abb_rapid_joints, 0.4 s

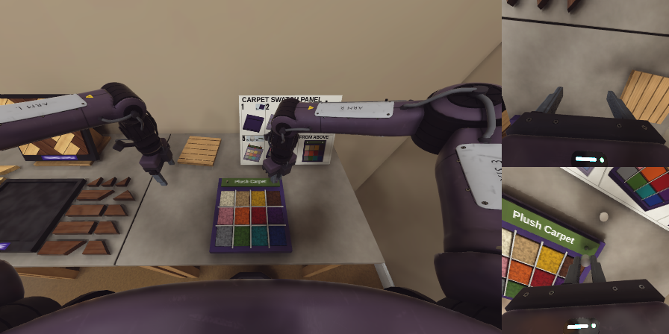R joints 100 25 -113 93 -71 8 -53, 496 -101 902, 0 0 -100, 51 -86 0, 18. L joints 111 52 -121 95 -75 11 42, 502 305 940, 0 0 -100, 100 0 0, 84. Torso joints 734. Base. Head -1 52. Camera 132 1 1438, 62 -1 -79, -1 -100 0
T_ROB_R: MoveAbsJ [99.8,24.8,-112.6,92.5,-71.2,7.9,-53.3], vmax, fine, tool0;
T_ROB_R: g_MoveTo 18.5;
T_ROB_L: MoveAbsJ [110.7,51.9,-120.8,95.5,-74.5,11.2,41.8], vmax, fine, tool0;
T_ROB_L: g_MoveTo 84.2;
Set_torso [734.0];
Set_base [0.0,0.0,0.0];
Set_head [-0.6,51.6];

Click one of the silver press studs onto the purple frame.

T_ROB_R: MoveAbsJ [98.7,24.7,-113.1,92.0,-70.2,6.9,-53.6], vmax, fine, tool0;
T_ROB_R: g_MoveTo 8.8;
Set_base [0.0,-0.1,0.0];
Set_head [-0.5,51.6];
